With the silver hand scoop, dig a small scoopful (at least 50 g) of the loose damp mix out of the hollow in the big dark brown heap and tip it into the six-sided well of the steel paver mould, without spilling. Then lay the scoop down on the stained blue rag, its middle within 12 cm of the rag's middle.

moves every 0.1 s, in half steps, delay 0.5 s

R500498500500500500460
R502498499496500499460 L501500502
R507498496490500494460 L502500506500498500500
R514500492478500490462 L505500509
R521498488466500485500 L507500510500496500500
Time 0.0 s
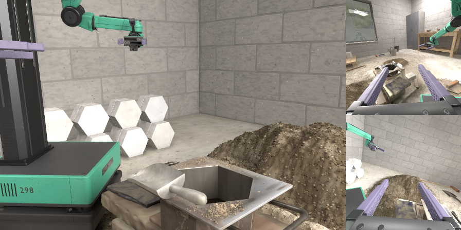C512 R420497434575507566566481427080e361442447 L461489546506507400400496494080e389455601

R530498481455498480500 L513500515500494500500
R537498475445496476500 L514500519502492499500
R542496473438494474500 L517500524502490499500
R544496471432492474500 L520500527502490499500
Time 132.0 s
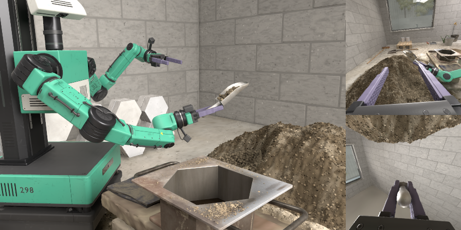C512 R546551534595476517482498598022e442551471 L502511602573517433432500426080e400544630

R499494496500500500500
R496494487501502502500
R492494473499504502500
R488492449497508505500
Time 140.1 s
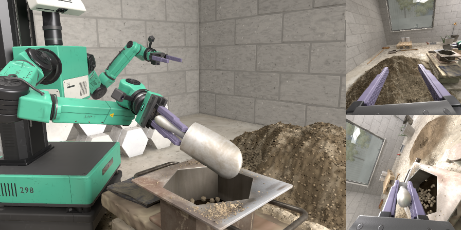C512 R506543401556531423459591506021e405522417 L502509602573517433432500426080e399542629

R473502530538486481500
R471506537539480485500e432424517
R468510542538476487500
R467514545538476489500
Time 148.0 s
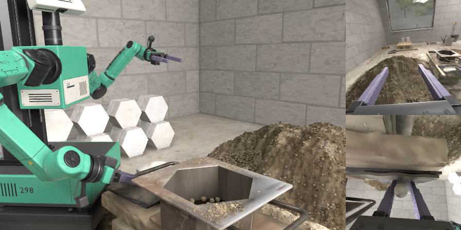C512 R476589449564547560432498574034e386508415 L502509602573517433432500426080e399542629

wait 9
R498498499
R495492495
R488486489
R478476481
R470464473
R466454468
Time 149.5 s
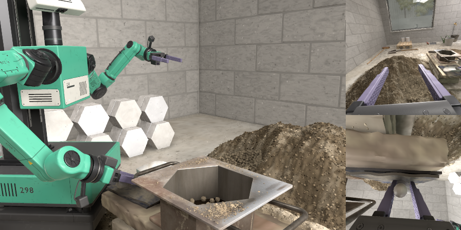C512 R476589449564547560432498574034e386508415 L502509602573517433432500426080e399542629

R463446467
R461434465
R463426465e457458523
R463424467e461464524
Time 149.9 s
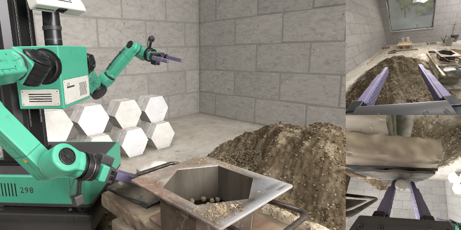C512 R474586446564548560433499574034e383506416 L502509602573517433432500426080e399542629

R467428470
R477446477
R485466485
R492482494
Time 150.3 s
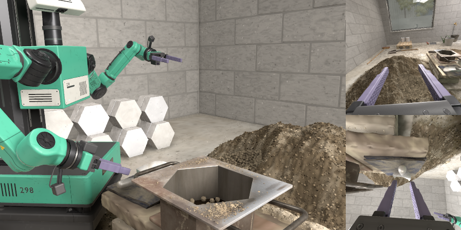C512 R466574439565548560433499574034e374497419 L502509602573517433432500426080e399542629

R498494499
hold
hold
R500498500
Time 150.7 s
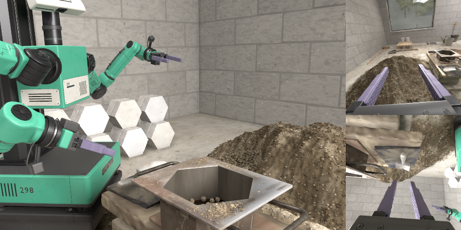C512 R459560432564548560433499574034e367489424 L502509602573517433432500426080e399542629

hold
hold
hold
hold
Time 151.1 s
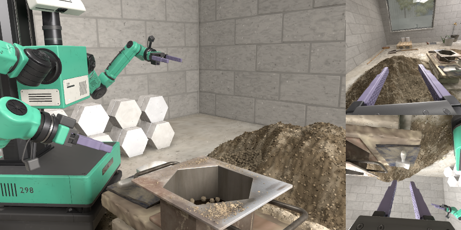C512 R458558431564548560432498574034e366488425 L502509602573517433432500426080e399542629

hold
hold
hold
hold
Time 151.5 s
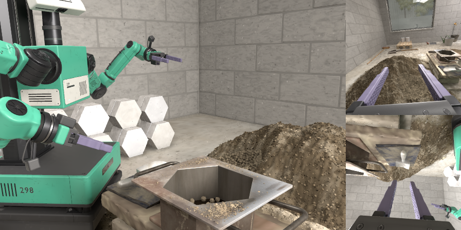C512 R458558431564547560432499574034e366488425 L502509602573517433432500426080e399542629

hold
hold
hold
hold
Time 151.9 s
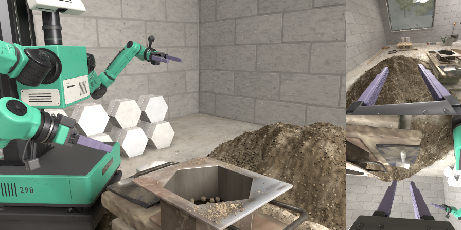C512 R458558431564547560432499574034e366488425 L502509602573517433432500426080e399542629

done
